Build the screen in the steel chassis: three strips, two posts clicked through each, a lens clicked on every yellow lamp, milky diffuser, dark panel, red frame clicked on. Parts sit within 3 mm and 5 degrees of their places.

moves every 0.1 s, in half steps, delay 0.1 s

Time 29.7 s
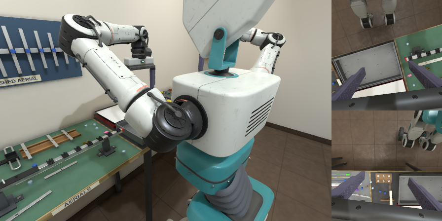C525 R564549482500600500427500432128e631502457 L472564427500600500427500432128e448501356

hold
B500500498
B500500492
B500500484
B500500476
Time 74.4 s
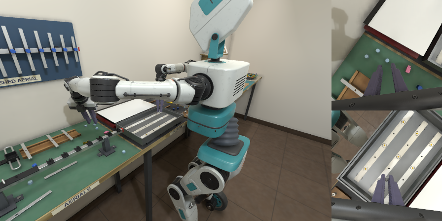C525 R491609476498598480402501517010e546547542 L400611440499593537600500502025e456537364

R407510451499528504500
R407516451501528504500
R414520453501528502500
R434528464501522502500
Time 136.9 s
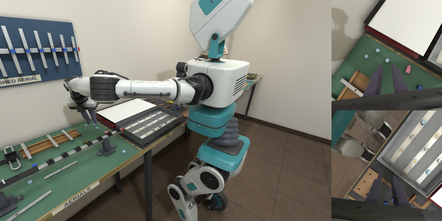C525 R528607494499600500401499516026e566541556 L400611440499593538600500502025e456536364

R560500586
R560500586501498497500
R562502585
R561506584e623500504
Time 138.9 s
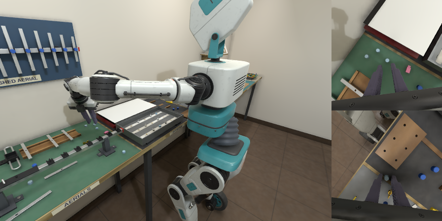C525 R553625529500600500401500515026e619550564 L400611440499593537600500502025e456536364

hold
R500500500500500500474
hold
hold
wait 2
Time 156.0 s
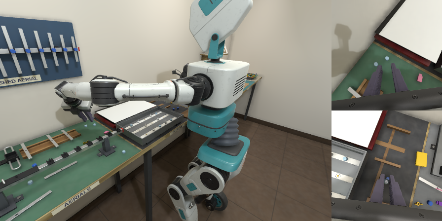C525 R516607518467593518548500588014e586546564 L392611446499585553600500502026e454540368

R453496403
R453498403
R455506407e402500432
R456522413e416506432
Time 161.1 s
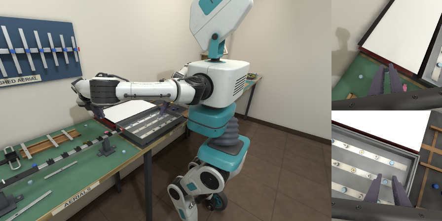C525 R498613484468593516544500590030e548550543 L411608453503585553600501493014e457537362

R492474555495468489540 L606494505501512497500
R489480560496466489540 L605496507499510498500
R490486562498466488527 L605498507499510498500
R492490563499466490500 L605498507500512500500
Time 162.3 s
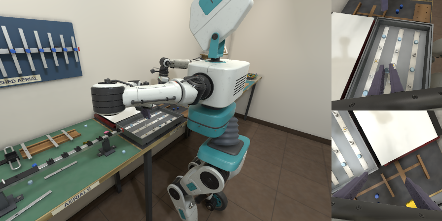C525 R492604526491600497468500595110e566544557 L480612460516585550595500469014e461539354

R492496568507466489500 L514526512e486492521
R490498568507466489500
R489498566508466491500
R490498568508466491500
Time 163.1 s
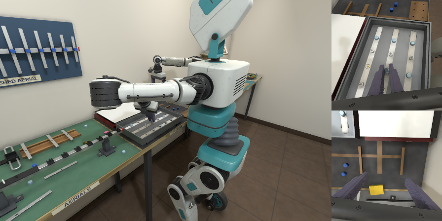C525 R488604554505600505428501570110e560541553 L483616462517585550595500467014e459538357

R498518520
R498506507
hold
hold
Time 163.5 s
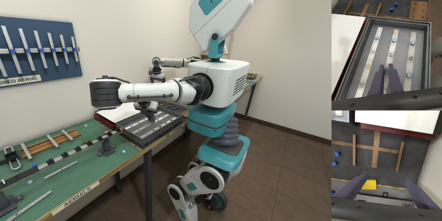C525 R487607559507599508422500563110e558542552 L483616462517585550595500467014e459538357

L500508500
L500514500
L500516500
L500516500
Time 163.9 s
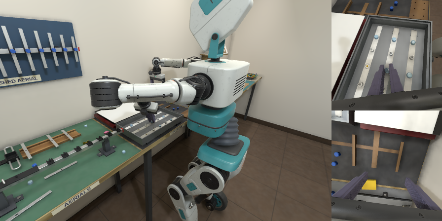C525 R487607559507599508422500563110e558542552 L483618462517585550595500467014e459538357

L500518500
L500522500
L500524500
L500524500497500499500
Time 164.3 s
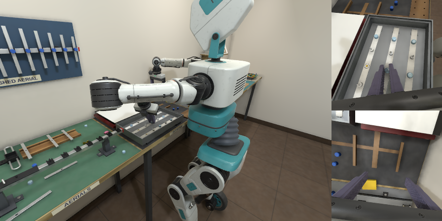C525 R488607559507599508422500563110e558542552 L483619462517584551595501467014e459539357

L500516500e497516505
L500508500
L500504500
L500498500
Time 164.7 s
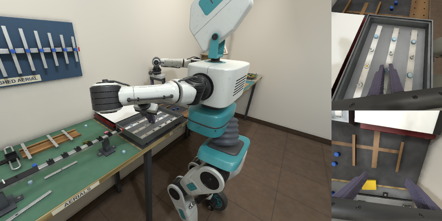C525 R487607559507599508422500563110e558542552 L483619462517585550595500467014e459541357

hold
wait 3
L500498500500500500512
hold
hold
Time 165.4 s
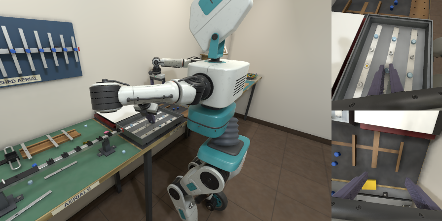C525 R487607559507599508422500563110e558542552 L483619462517585550595500467014e459540357

hold
hold
hold
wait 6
L500496500
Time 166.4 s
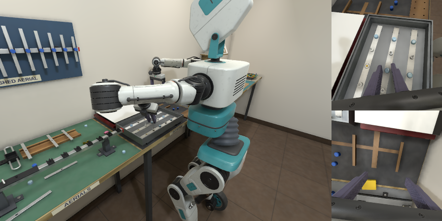C525 R487607559507599508422500563110e558542552 L483619462517585550595500467026e459540357

L500494500
L497482490498502501500
L492464473494504502500
L480456450489508505500
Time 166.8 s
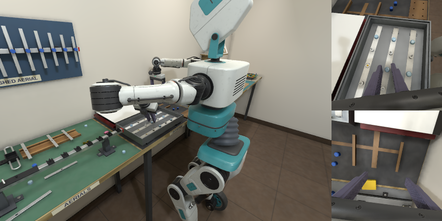C525 R487607559507599508422500563110e558542552 L482616460517585549594500466026e460540356

L468462422481512508500
L460472404478516509500
L455482395476516510500
L454490393474516510500
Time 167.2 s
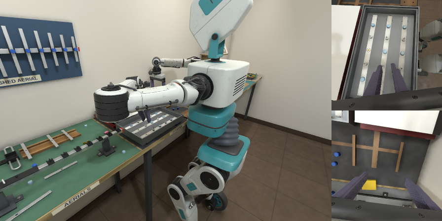C525 R487607559507599508422500563110e558542552 L475608443516592536591501458026e467541345

L452496393474516512500
L450500392477516513500
L451504389477516513500
L450506392475516514500
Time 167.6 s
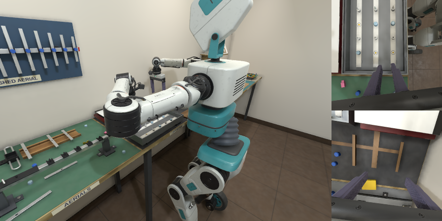C525 R487607559507599508422500563110e558542552 L464607416510598516584501446026e478546333

L448510393475516514500e537526476
L457518409479514513500
L470528436485510511500
L482526462490506507500
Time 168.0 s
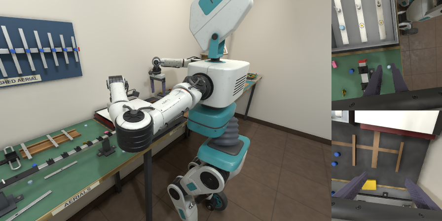C525 R487607559507599508422500563110e558542552 L455611398502600502578500437026e485551329

L493512483
hold
hold
hold
L501520502
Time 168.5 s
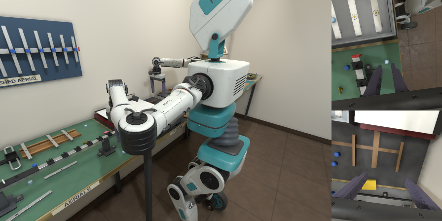C525 R487607559507599508422500563110e558542552 L454612396500600500577500437026e486552328

L501540504
L501548504
L501548504
L501542502
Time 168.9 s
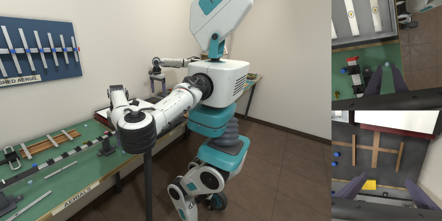C525 R487607559507599508422500563110e558542552 L454619396500600500577500437026e486551328

L500530500
L500516500
hold
hold
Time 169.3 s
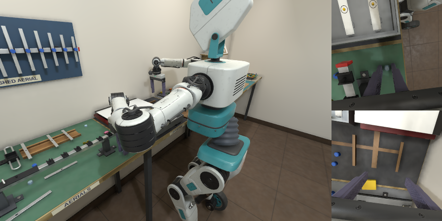C525 R487607559507599508422500563110e558542552 L454626396500600500577500437026e485550328

L500500500500500500474
hold
hold
hold
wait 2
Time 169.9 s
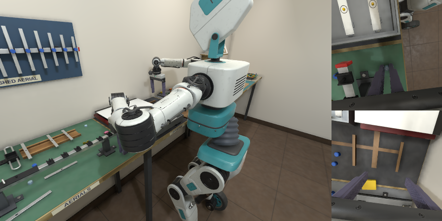C525 R487607559507599508422500563110e558542552 L454626396500600500577500437014e485550328

L500496500
L501472502
L503446510
L508432533
L514430559
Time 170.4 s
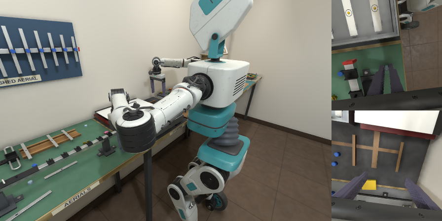C525 R487607559507599508422500563110e558542552 L454620397500600500577500437014e485550328

L521446581
L525468595
L525488601e425450582
L525500601e432450590
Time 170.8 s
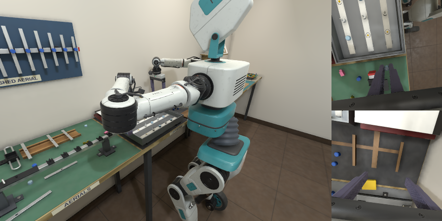C525 R487607559507599508422500563110e558542552 L459608414500600499577500437014e471542340

L524516599e441456594
L522532592e451470593
L515546560
L507550529
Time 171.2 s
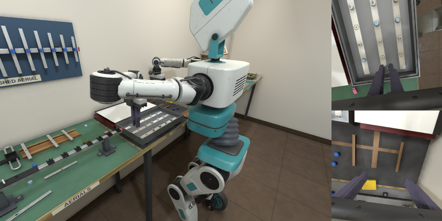C525 R487607559507599508422500563110e558542552 L464611435500600499577499437014e458533361

L503532510
L499510503
hold
hold
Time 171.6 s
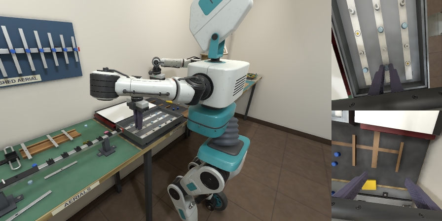C525 R487607559507599508422500563110e558542552 L465618439500600500577500437014e455534366

hold
hold
L500506500
L500512500
L500516500
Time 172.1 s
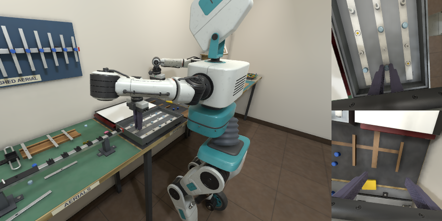C525 R487607559507599508422500563110e558542552 L465619439500600500577500437014e455534366

L500516500
L502518499
L500520500
L502522499
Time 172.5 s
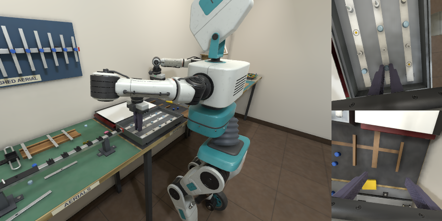C525 R488607559507599508422500563110e558542552 L465621439499600500577501437014e455535367

hold
L502514499
L502506499
L500502500
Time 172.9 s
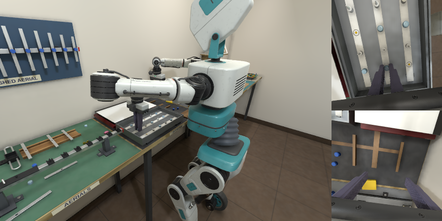C525 R487607559507599508422500563110e558542552 L465621439500600500577500437014e455535367

L500496500
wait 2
L500498500500500500512
hold
L500500500
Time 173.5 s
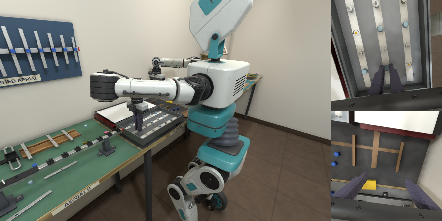C525 R487607559507599508422500563110e558542552 L465621439500600500577500437014e455535366

hold
hold
hold
L500498500
hold
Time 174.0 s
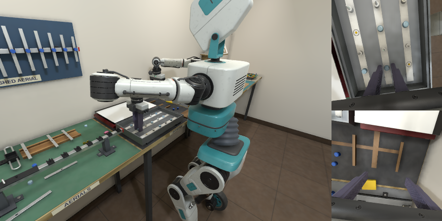C525 R487607559507599508422500563110e558542552 L465620439500600500577500437026e455535366

L500496500
L500488500
L497468497500498500500
L491448490499494503500
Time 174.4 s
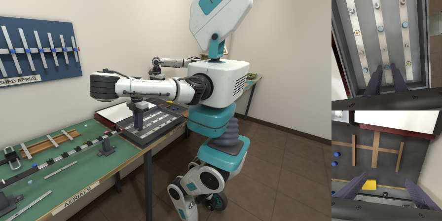C525 R487607559507599508422500563110e558542552 L465618439500600500577500437026e455535366

L473436473495492504500e515478472
L455434455493490504500
L440448441493488504500
L429464434491488505500
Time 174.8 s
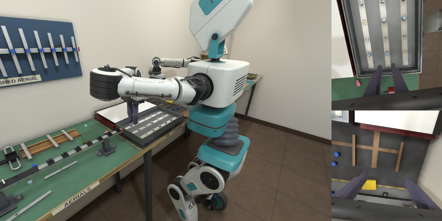C525 R487607559507599508422500563110e558542552 L456603430497600496582500443026e460532357

L426478429491488505500
L425486427491490505500
L423490427491490505500
L423492427491488505500
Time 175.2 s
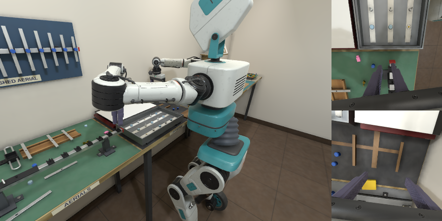C525 R487607559507599508422500563110e558542552 L439599414495599490587500450026e464536349

L423494427491488505500e513506481
L423494427491488505500e510502486
L424494425491488505500e506504492
L425494427489488505500e505500494
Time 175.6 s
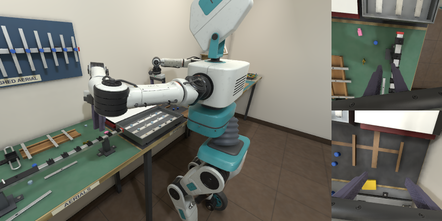C525 R487607559507599508422500563110e558542552 L424598400494599485591499458026e466537346

L423494427489490505500
L423492427491490505500
L423492427491488505500
L423494427491488505500
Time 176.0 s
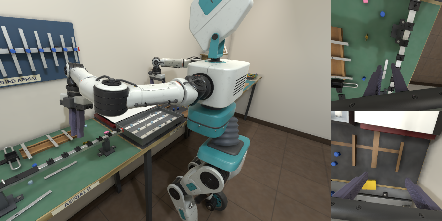C525 R487607559507599508422500563110e558542552 L408597384493597478594499466026e466537346

L423498427491490505500
L425502427489490505500
L427512426489488505500
L429522428491488505500
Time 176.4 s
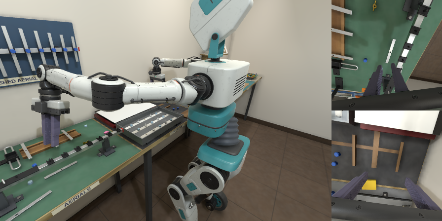C525 R487607559507599508422500563110e558542552 L390597365494595470597499476026e462535353

L437540432491490505500
L448554439490490503500
L467558456492492502500
L482552476495496504500
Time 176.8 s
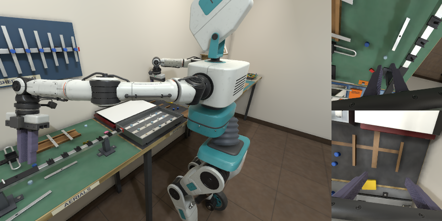C525 R487607559507599508422500563110e558542552 L379607352496593464599499484026e456539363

L493532490
hold
hold
hold
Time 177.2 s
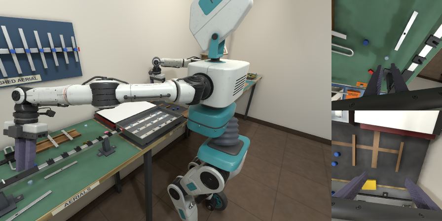C525 R487607559507599508422500563110e558542552 L378611351494593463599500484026e456540363

hold
L501518496e497500503
L501536489
L500548487
L503552489
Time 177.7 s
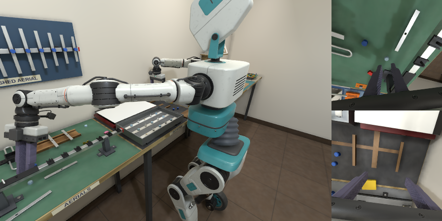C525 R487607559507599508422500563110e558542552 L378616349494593463599500484026e456542364

L502542493
L499530498
L500516500
hold
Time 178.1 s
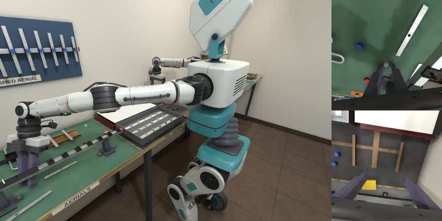C525 R487607559507599508422500563110e558542552 L379625348494593463599500484026e455545364

hold
L500502500500500500474
hold
hold
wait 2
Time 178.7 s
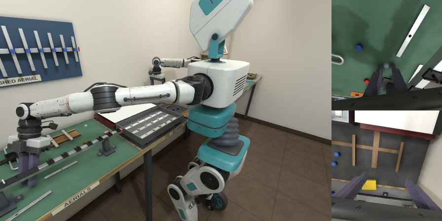C525 R487607559507599508422500563110e558542552 L379625348494593463599500484020e455545364

hold
L501498502
L502476508
L505446515
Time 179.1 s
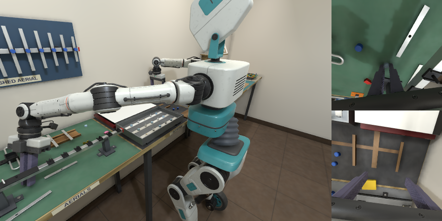C525 R487607559507599508422500563110e558542552 L379625348494593463599500484014e455545364

L513422529
L523412539
L536416548
L549426556
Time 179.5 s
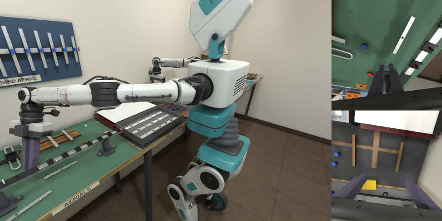C525 R487607559507599508422500563110e558542552 L381609354493593463599501484014e458538359

L561440561
L570456564
L577476566e514494479
L583490566e510498484
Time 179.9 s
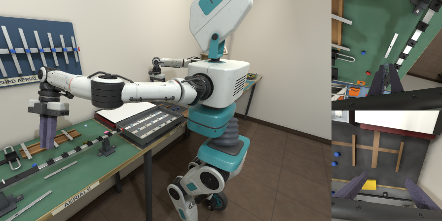C525 R487607559507599508422500563110e558542552 L394596367493593463599501483014e462535352

L586500568e509502487
L586506568e503504495
L586508568e499498503
L587510565
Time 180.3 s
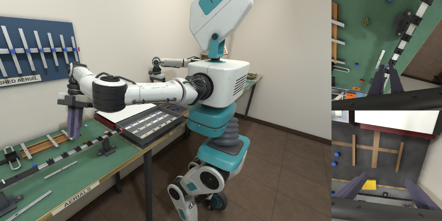C525 R487607559507599508422500563110e558542552 L412594382493593463599501484014e465535349

L587510565
L588510567
L588510567
L588510567e482480535
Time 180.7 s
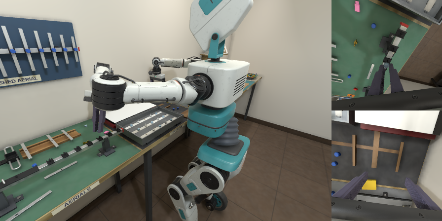C525 R487607559507599508422500563110e558542552 L431596396493593463599501484014e463534351

L590510566
L588508567
L588510567
L590516566
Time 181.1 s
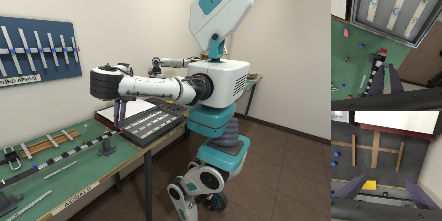C525 R487607559507599508422500563110e558542552 L450597410493593463599501484014e459530360

L589524565e476478579
L585534559e479482582
L578552549
L567570534
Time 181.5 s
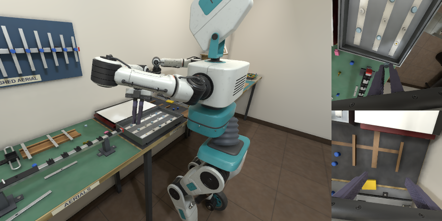C525 R487607559507599508422500563110e558542552 L468602423492592463599501483014e454525377

L542572514
L518560499
L505534496
L501512497
